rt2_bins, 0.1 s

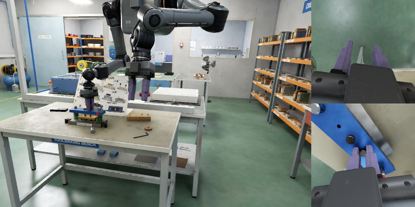R 299 -212 107, 2 -1 -100, -99 16 -2, 14. L 546 337 301, 30 11 -95, 11 -99 -8, 42. Base. Camera 1094 741 463, -83 -50 -26, -52 85 2

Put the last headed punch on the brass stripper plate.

0 128 128 128 128 128 128 187 128 128 128 128 128 128 142 128 128 128
